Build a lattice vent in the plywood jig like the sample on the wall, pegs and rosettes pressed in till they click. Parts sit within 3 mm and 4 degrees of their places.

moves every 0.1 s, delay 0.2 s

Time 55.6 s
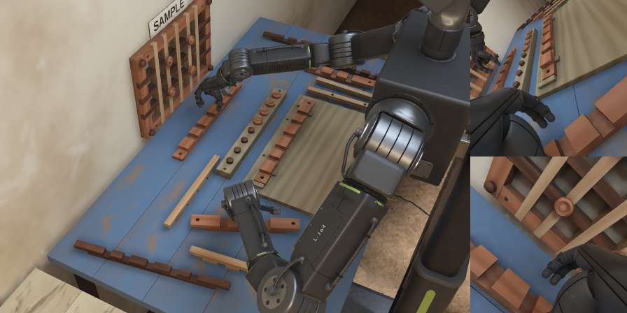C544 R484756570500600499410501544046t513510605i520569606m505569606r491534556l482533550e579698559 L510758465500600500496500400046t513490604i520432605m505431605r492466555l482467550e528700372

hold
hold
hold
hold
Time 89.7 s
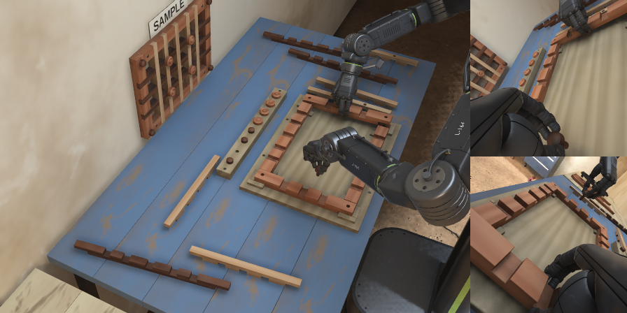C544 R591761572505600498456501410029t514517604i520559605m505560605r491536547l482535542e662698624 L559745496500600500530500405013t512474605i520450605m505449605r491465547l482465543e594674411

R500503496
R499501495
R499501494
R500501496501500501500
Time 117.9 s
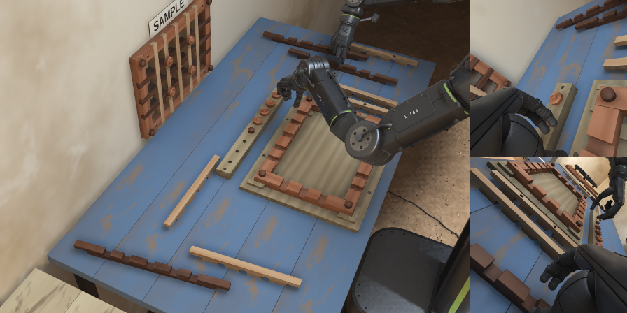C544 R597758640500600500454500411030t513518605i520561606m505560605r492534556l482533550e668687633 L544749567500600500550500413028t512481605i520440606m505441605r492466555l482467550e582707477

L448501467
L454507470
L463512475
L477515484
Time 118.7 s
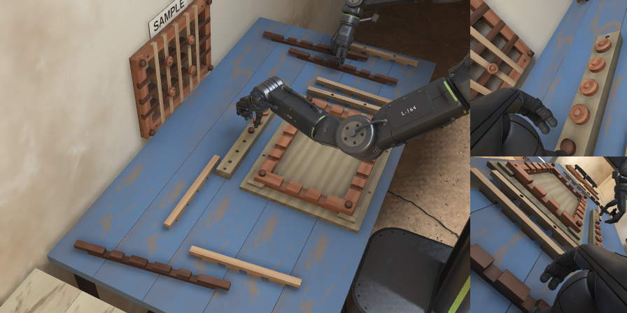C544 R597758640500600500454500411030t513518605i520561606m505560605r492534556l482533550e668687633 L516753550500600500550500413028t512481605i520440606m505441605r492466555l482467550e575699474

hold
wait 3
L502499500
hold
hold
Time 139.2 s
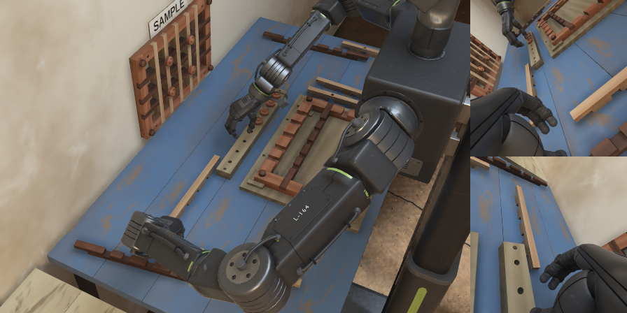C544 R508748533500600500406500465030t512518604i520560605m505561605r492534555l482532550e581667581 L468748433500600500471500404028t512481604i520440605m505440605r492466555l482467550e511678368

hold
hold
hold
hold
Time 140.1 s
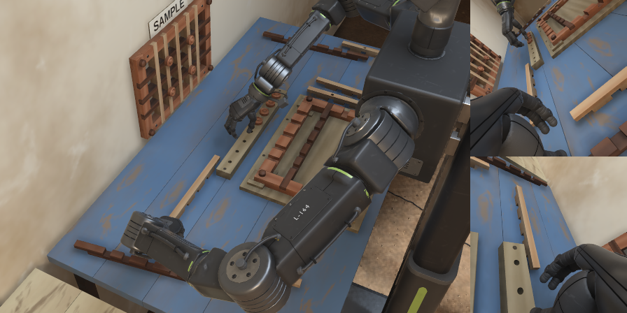C544 R508749533500600500406500465030t512518604i520560605m505561605r492534555l482532550e581667581 L467749433500600500471500404028t512481604i520440605m505440605r492466555l482467550e510678368

L462504500
L467513500
L478522500
L490525500
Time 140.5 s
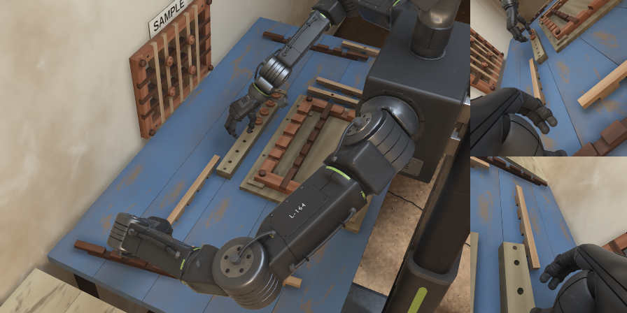C544 R508749533500600500406500465030t512518604i520560605m505561605r492534555l482532550e581667581 L457750433500600501471501404028t512481604i520440605m505440605r492466555l482467550e506682376

L497520499
L501512499
hold
hold
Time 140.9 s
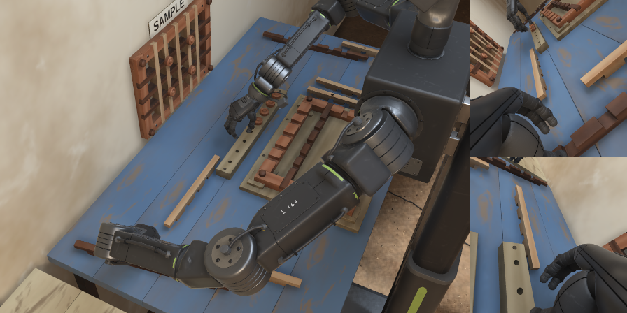C544 R508749533500600500406500465030t512518604i520560605m505561605r492534555l482532550e581667581 L452757433500600501471501404028t512481604i520440605m505440605r492466555l482467550e505686382

hold
hold
L501505501
L501511501
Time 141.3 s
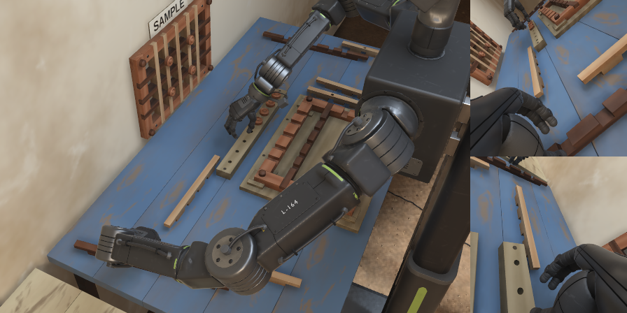C544 R508749533500600500406500465030t512518604i520560605m505561605r492534555l482532550e581667581 L453758433500600500471500404028t512481604i520440605m505440605r492466555l482467550e505686382

L501518501
L500520500
L500518500
L501513500499501501500
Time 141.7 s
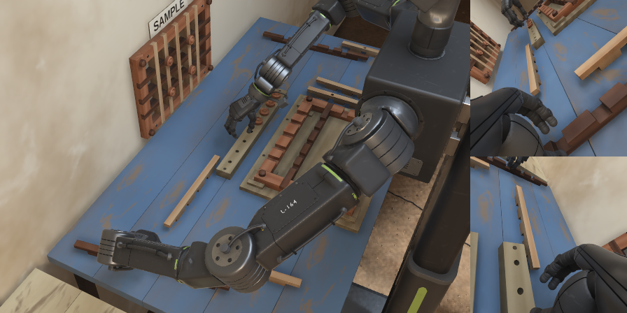C544 R508749533500600500406500465030t512518604i520560605m505561605r492534555l482532550e581667581 L452763433500600500471500404028t512481604i520440605m505440605r492466555l482467550e505689385

L501507501
L501503500
L501500500
hold
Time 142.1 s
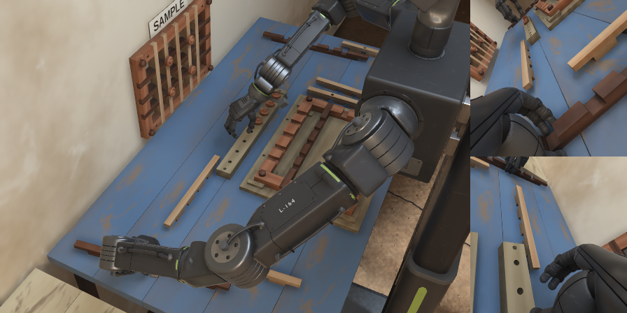C544 R508749533500600500406500465030t512518604i520560605m505561605r492534555l482532550e581667581 L452767433500600500470500405028t512481604i520440605m505440605r492466555l482467550e504690387

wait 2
Lt500498500i500503500m500503500
Lt500496500i500505500m500505500
Lt500496500i500505500m500505500
Lt500496500i500505500m500505500
Lt500496500i500505500m500505500
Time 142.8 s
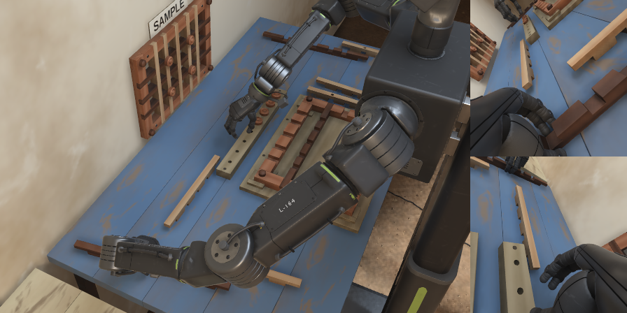C544 R508749533500600500406500465030t512518604i520560605m505561605r492534555l482532550e581667581 L452767433499600500470499405021t513478604i520444605m505444605r492466555l482467550e504690388

Li500505500m500505500
Lt500499501i500506500m500501500
Lt500497499i500502499m500502499
Lt501492498i499503499m500504498r500500499l500500499
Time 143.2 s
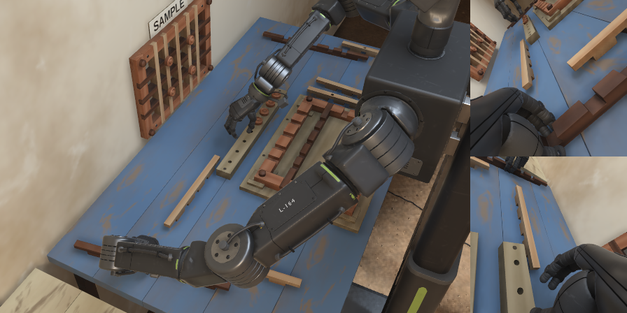C544 R508749533500600500406500465030t512518604i520560605m505561605r492534555l482532550e581667581 L452767433499600500470499405016t513477605i520448606m505448606r492466555l482467550e504690388

Lt501487496i499504498m500506497r500500497l501500498
Li499505498
L502494500t501487497i499507498m500507498l501499498
L502488500r500500498l501500498
L501479500t501488496r500500498l500500498
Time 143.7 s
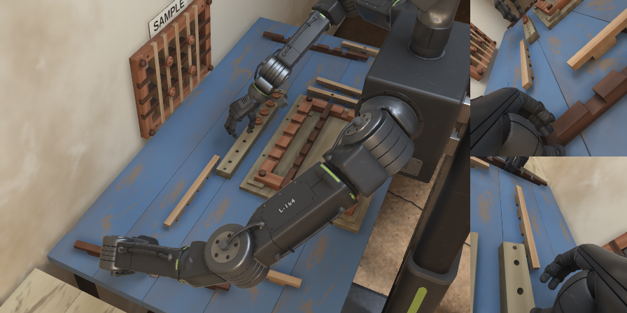C544 R508749533500600500406500465030t512518604i520560605m505561605r492534555l482532550e581667581 L452767433499600500470499405014t513475604i520449605m505449605r492466553l482467548e504690388

L501471500r500500498l500500498e498485486
L501460500e498480482
L503452501i499506498r500500498l500500498e499477480
L506453504e500479482
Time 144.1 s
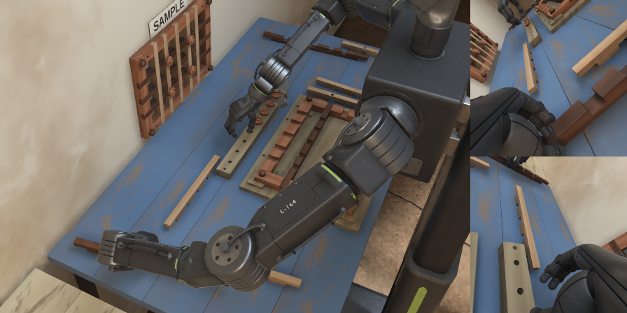C544 R508749533500600500406500465030t512518604i520560605m505561605r492534555l482532550e581667581 L452762433499600499470499405014t513475604i520449606m506449606r492467551l482467546e504688384

L510460508
L512474512501500499500r500499499l500499499
L513486513
L509495509
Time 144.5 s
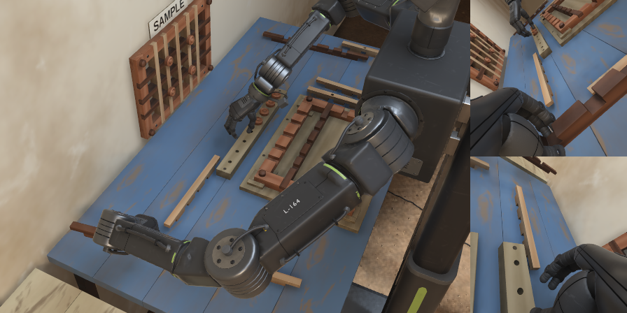C544 R508749533500600500406500465030t512518604i520560605m505561605r492534555l482532550e581667581 L454746435499600499470499405014t513475604i520449605m506449606r492467549l482467544e505679376

hold
Lr500499499l500499499
L502499501
hold
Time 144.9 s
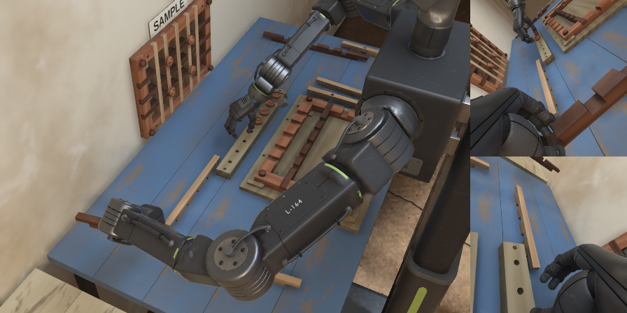C544 R508749533500600500406500465030t512518604i520560605m505561605r492534555l482532550e581667581 L456744437500600500470500405014t513475604i520449605m506449606r492466548l482466543e505679375

hold
Lt502487497m499507497r499499499 B500498500
B500491500
B499481500
B498471500
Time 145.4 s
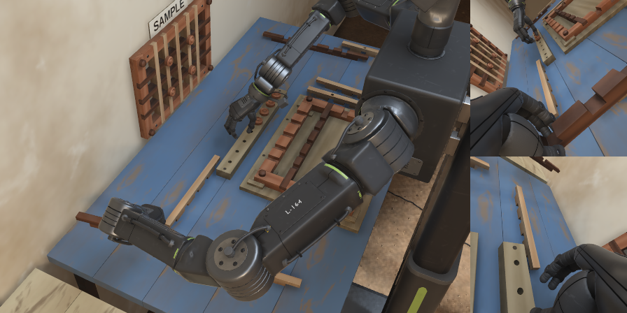C544 R508748533500600500406500465030t512518604i520560605m505561605r492534555l482532550e582667582 L457744438500600500470500405014t513475604i520449605m506449606r491464547l482465542e506679377

B498461499
B498452499
L502498501 B498445499
B498439499
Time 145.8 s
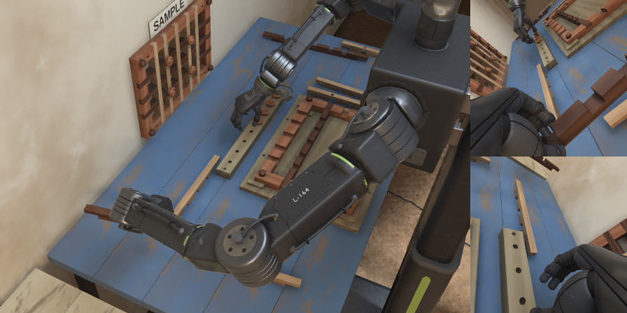C544 R513748543500600500406500465030t512518604i520560605m505561605r492534555l482532550e587667591 L462744447500600500470500405014t513475605i520449606m505449606r491464547l482465542e511679385

B497434499
B497431500
B497429499
B497429499
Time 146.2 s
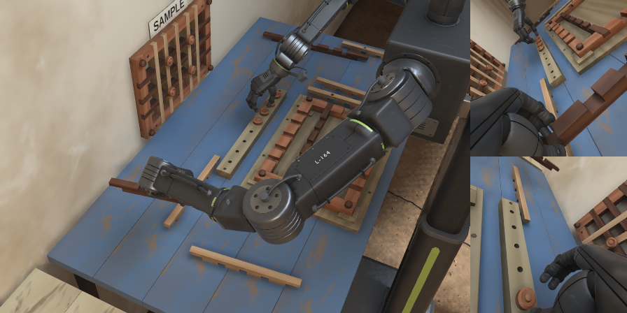C544 R527749568500600500406500466030t512518604i520560605m505561605r492534555l482532550e603667619 L475744473500600500470500405014t513475605i520449606m505449606r491464547l482465542e526679414

B497430499
B497433499
B497437499
B497443499
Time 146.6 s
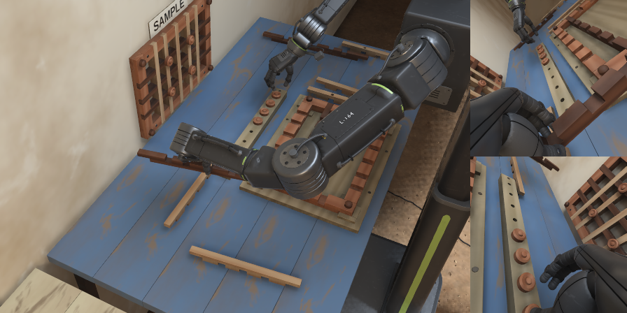C544 R540749591500600500406500466030t512518604i520560605m505561605r492534555l482532550e613667639 L488744496500600500470500405014t513475605i520449606m505449606r491464547l482465542e536679434

Lt500488496m500506497 B498450500
B498458500
B498467500
B499478499
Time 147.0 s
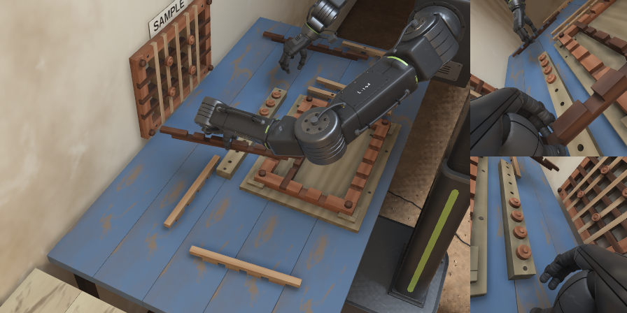C544 R553749615500600500406500466030t512518604i520560605m505561605r492534555l482532550e627667664 L501743520500600500469500405014t513475605i520449606m505449606r491464547l482465542e550679459

B500488500
hold
hold
hold
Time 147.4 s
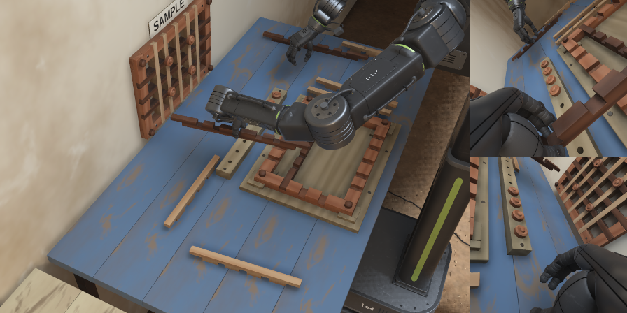C544 R557749622500600500406499466030t512518604i520560605m505561605r492534555l482532550e631667669 L505743527500600500469500405014t513475604i520449605m506449606r491464547l482465542e553679464

hold
hold
hold
hold
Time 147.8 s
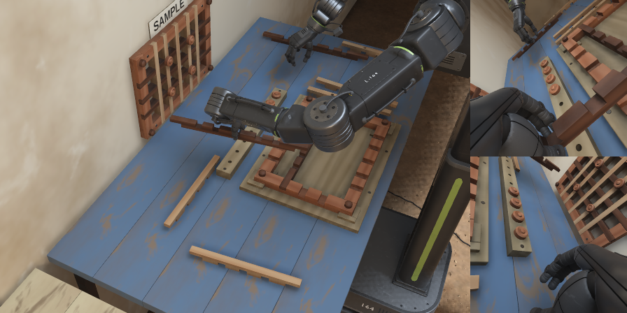C544 R557749621500600500406500466030t512518604i520560605m505561605r492534555l482532550e630667669 L505744526500600500469500405014t513475604i520449605m506449606r491464547l482465542e553679464

hold
R505500509501495498500
R510500520502490496500
R513500530502485495500
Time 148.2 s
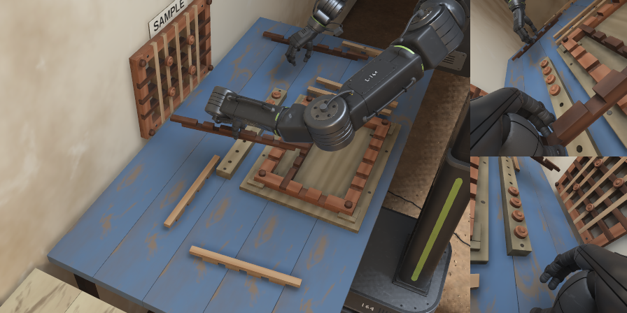C544 R557749622500600500406500466030t512518604i520560605m505561605r492534555l482532550e631667669 L505744527500600500469500405014t513475604i520449605m506449606r491464547l482465542e553679464

R514499534502484494500
R513498537503484495500e486462497
R513498540504483496500e508488504
R518499549504478497500e533519512
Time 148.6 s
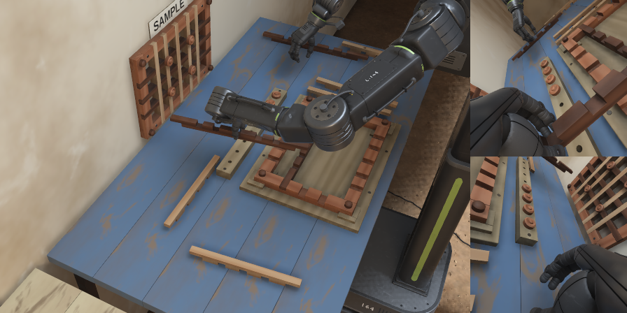C544 R561749629505600502412505453030t512518604i520560605m505561605r492534555l482532550e628656670 L505744527500600500469500405014t513475604i520449605m506449606r491464547l482465542e553679464

R526500560502471497500e547533514 Lt502487496
R531500570498465500500e544535510
R532502574494464504500e529532504
R527510564491468506500
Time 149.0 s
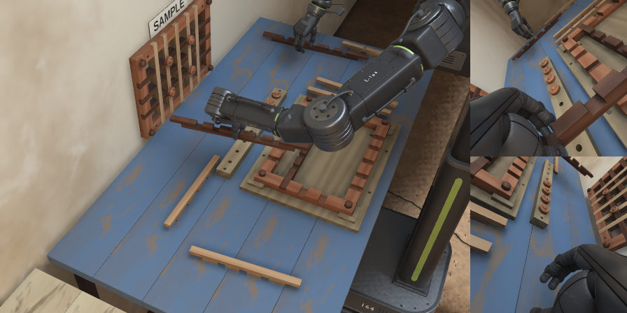C544 R566749645509599509426512434030t512518604i520560605m505561605r492534555l482532550e635657672 L505744526500600500469500405014t513475604i520449605m506449606r491464547l482465542e553679464

R521519551491475506500
R513524530494484504500
R508524515
R503517504
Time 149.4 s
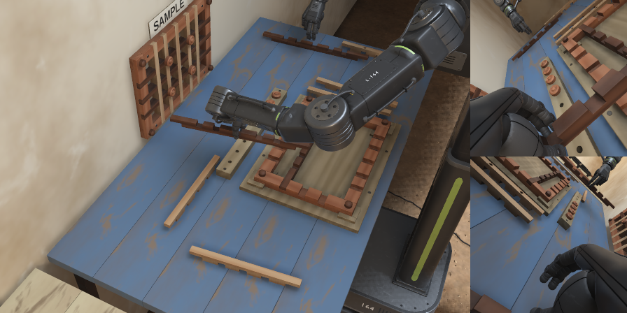C544 R575752668501600502455502411030t512518604i520560605m505561605r492534555l482532550e642667673 L505744527500600500469500405014t513475604i520449605m506449606r491464547l482465542e553679464

R502509500
hold
hold
hold
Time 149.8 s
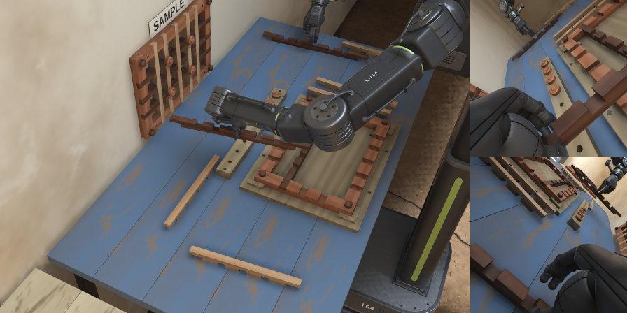C544 R577758671500600499462499408030t512518604i520560605m505561605r492534555l482532550e639673670 L505744527500600500469500405014t513475604i520449605m506449606r491464547l482465542e553679464

R501506499501500500500
R502512498501500499500
R502518498
R502519499
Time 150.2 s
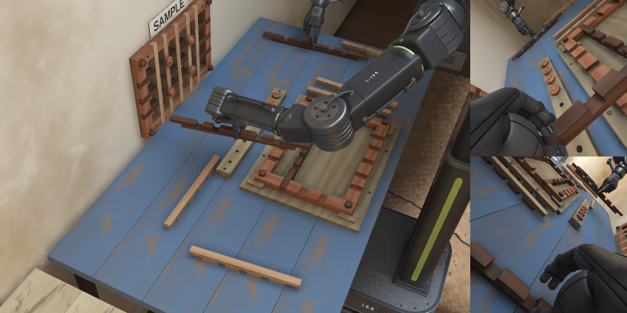C544 R577760671500600500462500408030t512518604i520560605m505561605r492534555l482532550e639674670 L505744527500600500469500405014t513475604i520449605m506449606r491464547l482465542e553679464

R501517500
R501514499
hold
R501503499
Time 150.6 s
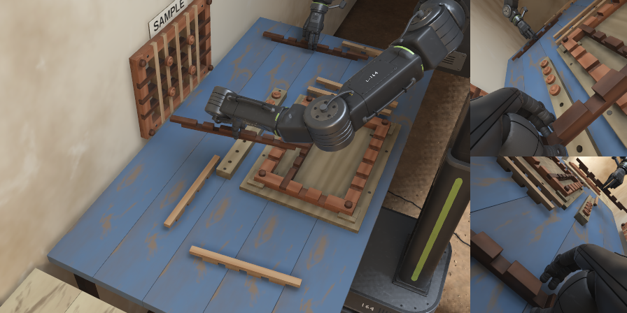C544 R577766671501600500462500408030t512518604i520560605m505561605r492534555l482532550e636678668 L505744527500600500469500405014t513475604i520449605m506449606r491464547l482465542e553679464

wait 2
Rt500503500i500497500m500497500
Rt500505500i500495500m500495500
Ri500495500 Lt500488496i499505498
Rt500504500i500494500m500495500
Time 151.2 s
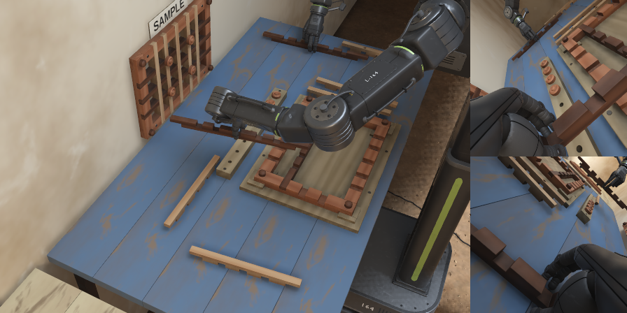C544 R577767671501600500462501408029t512518604i520560605m505560605r492534555l482532550e636679667 L505744527500600500469500405014t513475604i520449605m506449606r491464547l482465542e553679464

Rt500504500i500494500m500495500
Rt500504500i500494500m500495500
Rt500504500i500499500m500495500
Rt500501500i499498500m500499500
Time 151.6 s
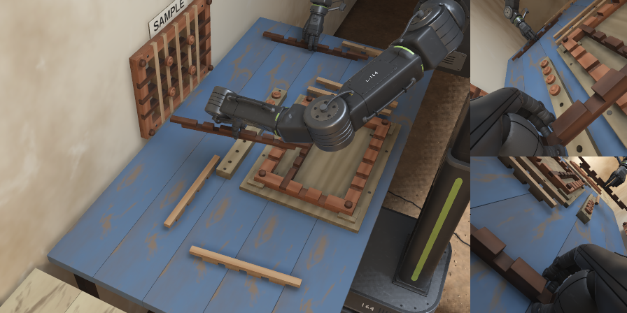C544 R577767671501600500462501408016t513524605i520553606m505553605r492534555l482532550e636679667 L505744527500600500469500405014t513475604i520449605m506449606r491464547l482465542e553679464

Rt501506499i499496499m500498499l500500499
Rt501510497i499493498m500496498r500500498l501500498
R501499500t501513496i499492497m500495497
R501495500r500500498l501500498
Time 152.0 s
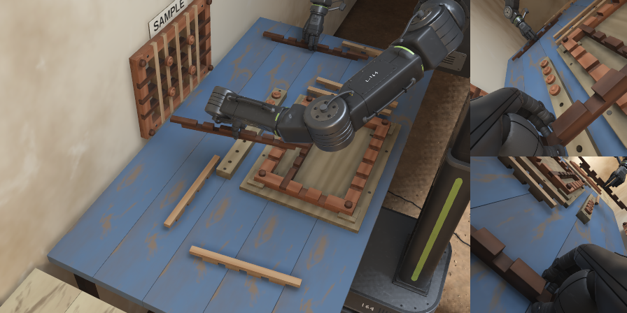C544 R577767671501600500462501408015t513524605i520552606m505552606r492534555l482532550e636679667 L505744527500600500469500405014t513475604i520449605m506449606r491464547l482465542e553679464

R502489500t501513496i498492498m500494498r500500498l501500498e500490504
R502479499r500500498e504484508
R501471499r500500498l500500498
R501461499
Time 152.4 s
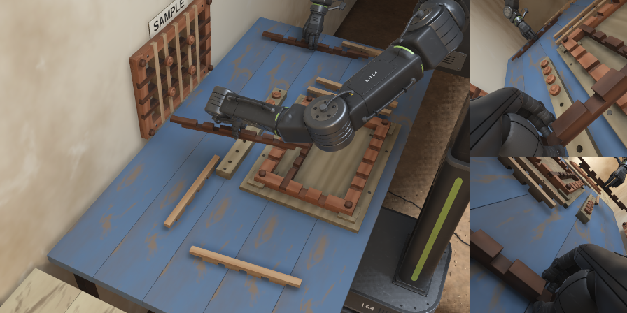C544 R577765671500600501462501408013t512525604i520551606m505552605r492534552l483532547e637676669 L505744527500600500469500405014t513475604i520449605m506449606r491464547l482465542e553679464

R500454497i499492497r500500498l500500498
R496454488
R492459478
R488472470r500501498l500501499e499485503
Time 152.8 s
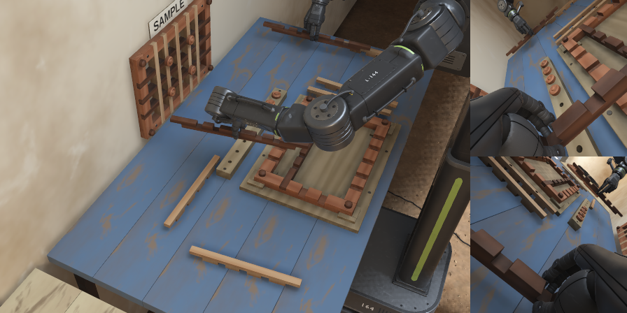C544 R577752671500600501462501408013t512525604i520551606m505552605r492534550l482533545e642668673 L505744527500600500469500405014t513475604i520449605m506449606r491464547l482465542e553679464

R486485468e493491500
R488495472499500501500e489497499
R491499479
R496499488t502513496r500501499l500501499
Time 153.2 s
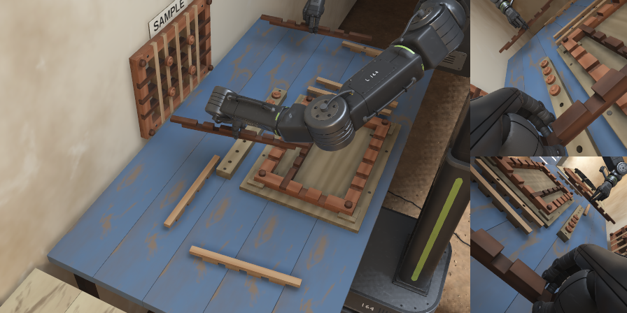C544 R573744663501600501462501408013t512525604i520551606m505552605r492534549l482533544e643664673 L505744527500600500469500405014t513475604i520449605m506449606r491464547l482465542e553679464

hold
hold
hold
B499500500
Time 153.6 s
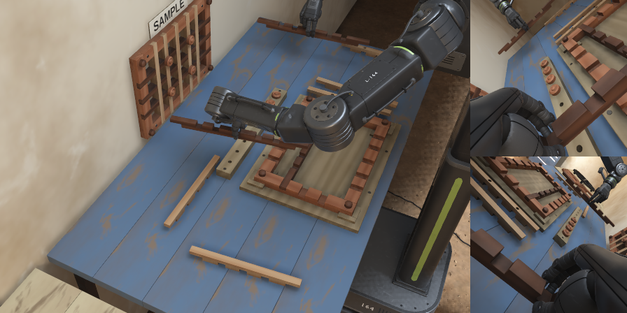C544 R571744657500600500462500408013t512525604i520551606m505552605r492535548l482534543e641663673 L505744527500600500469500405014t513475604i520449605m506449606r491464547l482465542e553680464

B493501500
Lt502487497 B481503500
B467505500
B454507500
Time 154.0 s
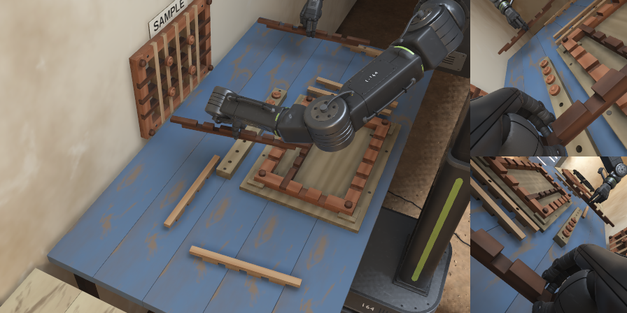C544 R571744657500600500462500408013t512525604i520551606m505552605r492535548l482534543e642663673 L505744526500600500469500405014t513475604i520449605m506449606r491464547l482465542e554680463

B445508499
B439509499
B437509500
B438509500
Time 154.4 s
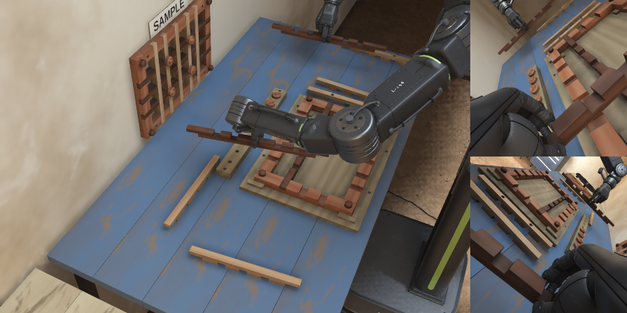C544 R589743645500600500461500408013t512525604i520551606m505552605r492535548l482534543e663663659 L523743514500600500469500405014t514475605i520448605m506449606r491464547l482465542e574679449

B444508499
B452507499
B463506500
B477504500
